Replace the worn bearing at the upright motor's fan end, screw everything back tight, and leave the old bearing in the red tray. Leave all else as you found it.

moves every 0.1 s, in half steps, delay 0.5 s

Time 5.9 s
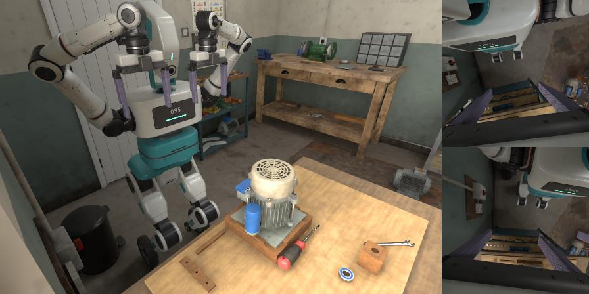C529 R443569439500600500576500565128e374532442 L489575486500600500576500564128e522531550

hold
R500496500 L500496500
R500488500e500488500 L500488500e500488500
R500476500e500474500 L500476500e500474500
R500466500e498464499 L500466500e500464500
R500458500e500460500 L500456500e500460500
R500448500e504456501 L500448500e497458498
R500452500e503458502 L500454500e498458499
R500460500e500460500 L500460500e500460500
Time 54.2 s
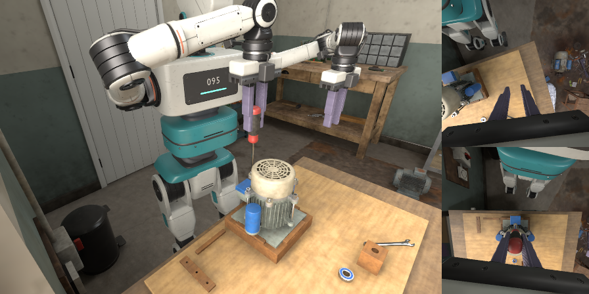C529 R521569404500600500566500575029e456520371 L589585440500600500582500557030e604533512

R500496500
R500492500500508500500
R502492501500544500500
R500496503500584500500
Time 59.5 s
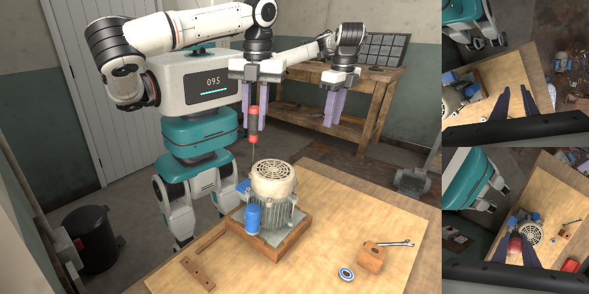C529 R522569404500600500597500476029e455516373 L589585440500600500582500557030e604533512

R501504498500404500500e500500500
R500504500500442500500
R500504500500480500500
hold
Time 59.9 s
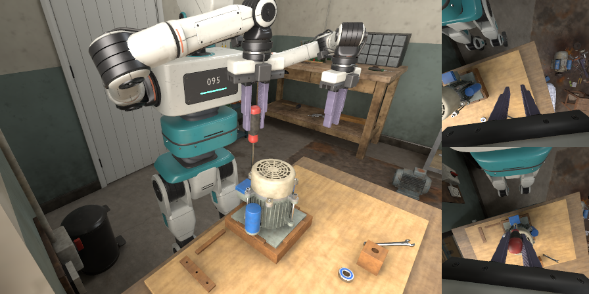C529 R521569404500600500585500553029e455519371 L589585440500600500582500557030e604533512

R500504500500500500500
R500502500
R500496500
R500492500500508500500
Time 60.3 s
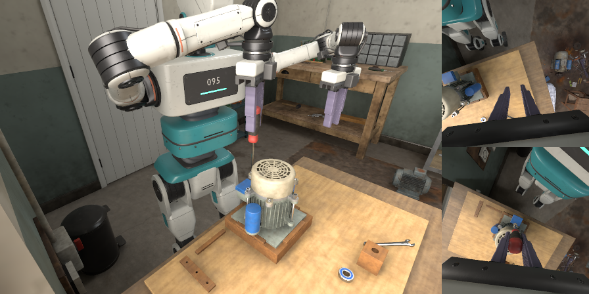C529 R521569403500600500544500590029e456519371 L589585440500600500582500557030e604533512

R502492501500546500500
R502496501500584500500e489472512
R502498501500600500500
R502498501500604500500
R502498501500604500500
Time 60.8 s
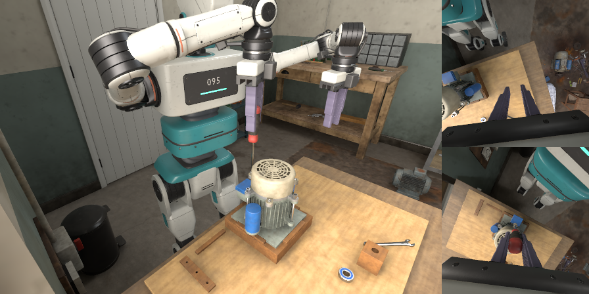C529 R521568403500600500545500589029e456519371 L589585440500600500582500557030e604533512

R502498501498602499500e489468516
R502500501500602500500
R502500501501604498500e489470519
R503500500501604498500
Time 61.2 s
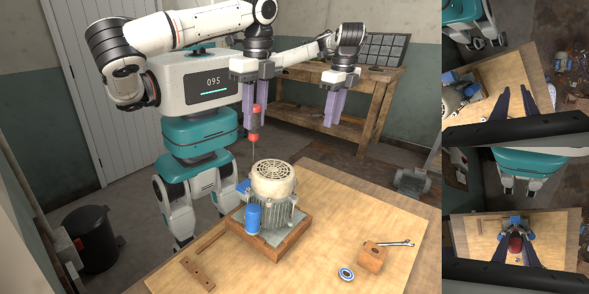C529 R522568404500600500593500538029e454513374 L589585440500600500582500557030e604533512

R501498498500602500500
R501498498500602500500e492468526
R501500498498604499500
R500500500498604499500
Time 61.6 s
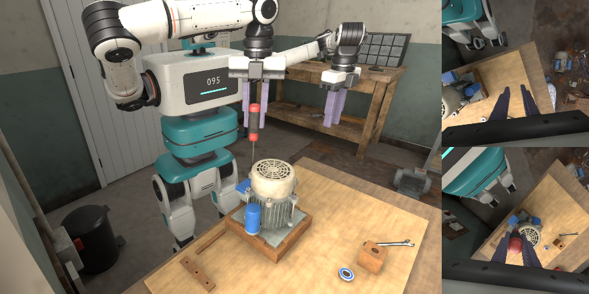C529 R522568404500600500592500460029e452506378 L589585440500600500582500557030e604533512

R500500500500602500500
R501498498500602500500e494470533
R502498497500604500500
R500498497500604500500
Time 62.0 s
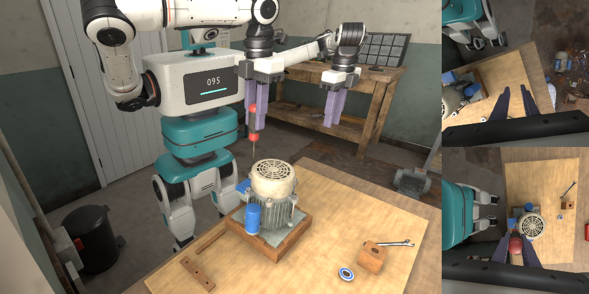C529 R522568403500600500536500407029e450500383 L589585440500600500582500557030e604533512

R498500499500602500500e494470540
R498500499500602500500
R498498499500602500500e498482528
R498498499500602500500e498492510
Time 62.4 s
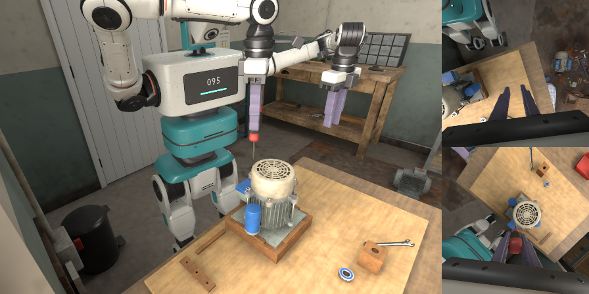C529 R522568403500600500459500409029e449494390 L589585440500600500582500557030e604533512

R498500499500604500500e498496506
R497500500500604500500e500500500
R497502500500596500500e500502497
R498506499500558500500
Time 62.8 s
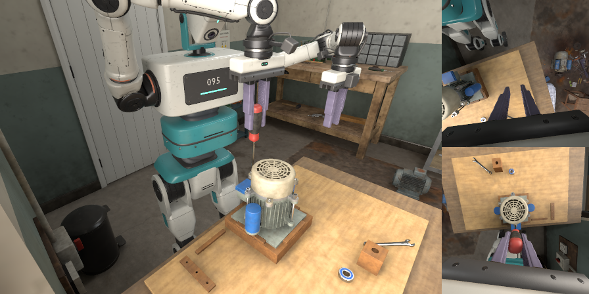C529 R522568403500600500406500465029e448488397 L589585440500600500582500557030e604533512

R500510500500520500500
R500508503
R502504501500492500500
R503502500500456500500
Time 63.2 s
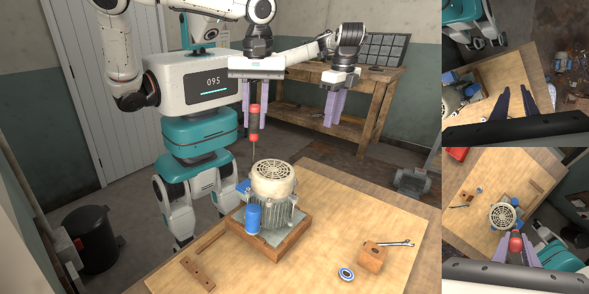C529 R522568403500600500409500541029e447488398 L589585440500600500582500557030e604533512

R503502500500416500500
R501502498500398500500
R501502498503396500500
R501502498503396500500
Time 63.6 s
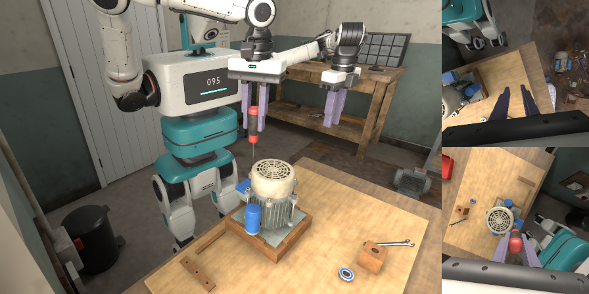C529 R522569403500600500412500547029e448488398 L589585440500600500582500557030e604533512

R502502501500396500500
R502502501500396500500
R500504500500396500500e505528472
R500504500503394500500
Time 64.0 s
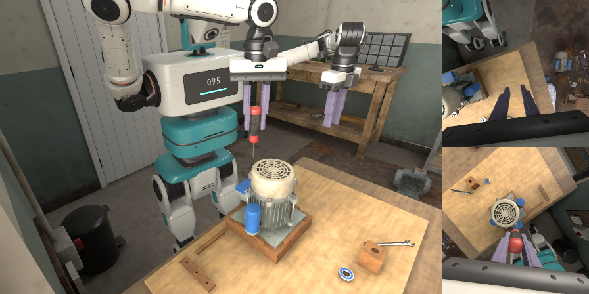C529 R522569403500600500402500478029e449494389 L589585440500600500582500557030e604533512

R500504500502394501500
R500504500500396500500e504522483
R499504502500396500500
R499504502500396500500e505524482
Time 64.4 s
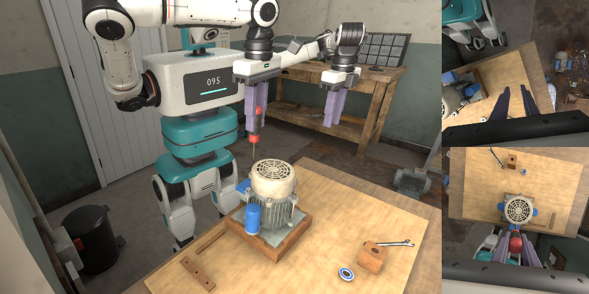C529 R522569403500600499446499416029e450501383 L589585440500600500582500557030e604533512

R498504499502396501500
R498504499502394501500
R498504499500394500500
R498504499500396500500e506526485
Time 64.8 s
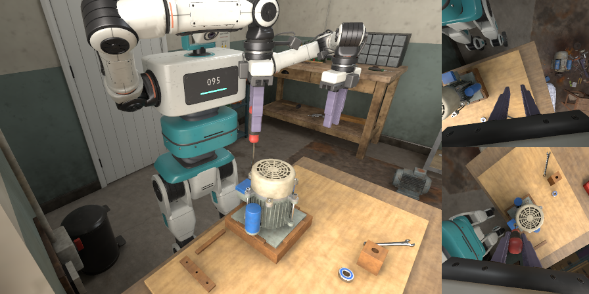C529 R522569404500600499523500403029e452506378 L589585440500600500582500557030e604533512

R498504499500396500500
R498504499500396500500
R498504499500396500500
R498504499500394500500e506520492
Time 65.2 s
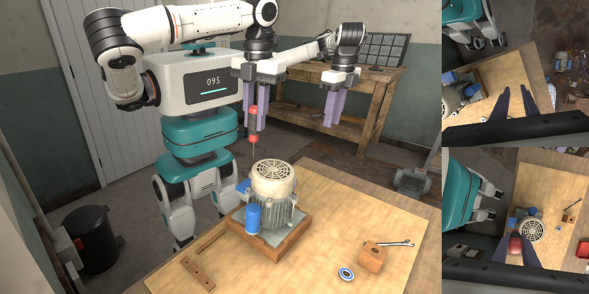C529 R522569404500600500586500449029e454513374 L589585440500600500582500557030e604533512

R500504497500394500500e498502499
R500504497500396500500
R500504497500402500500e498500499
R501504498500438500500
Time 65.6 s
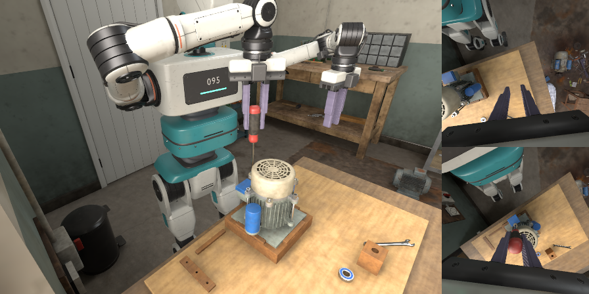C529 R521569404500600500597500524029e456518371 L589585440500600500582500557030e604533512

hold
hold
hold
R500502500
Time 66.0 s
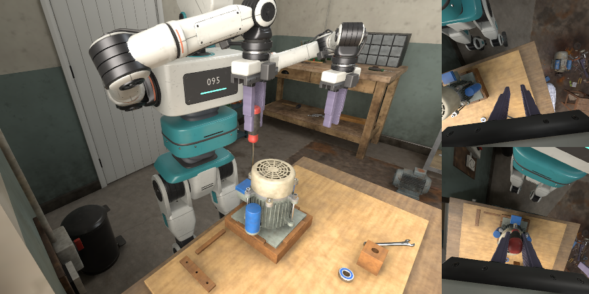C529 R521569403500600500552500585029e456519371 L589585440500600500582500557030e604533512

R500500500
R500498500
R500496500
R500494500e497490505
R500490500500504500500
R500476500500528500500
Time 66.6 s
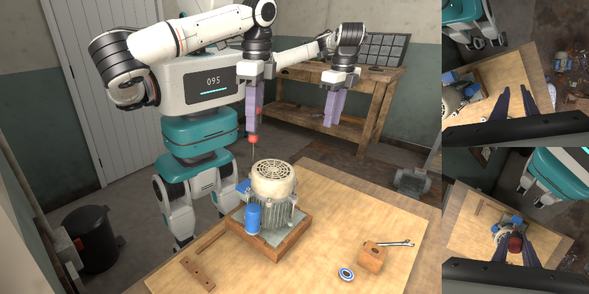C529 R521569403500600500544500590029e456519371 L589585440500600500582500557030e604533512

R500462500500556500500
R500454500500584500500
R500454500500602500500e489452529
R503456500500610500500e490450532
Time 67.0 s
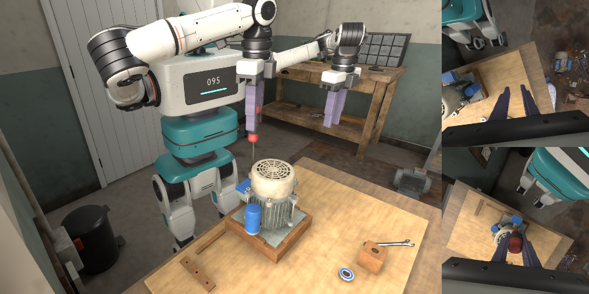C529 R521568403500600500545500589029e455517372 L589585440500600500582500557030e604533512

R507458497500612500500e493456531
R515468496500612500500e501462533
R526480494500612500500e508468535
R536490491498612499500e518474534
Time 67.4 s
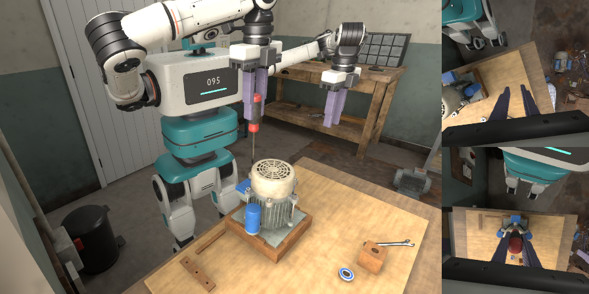C529 R521559403500600500588500548029e454509376 L589585440500600500582500557030e604533512

R542496488498610499500e525480534
R545500488500610497500e529484535
R545500488500612497500e532488537
R544500487500612500500e536490540
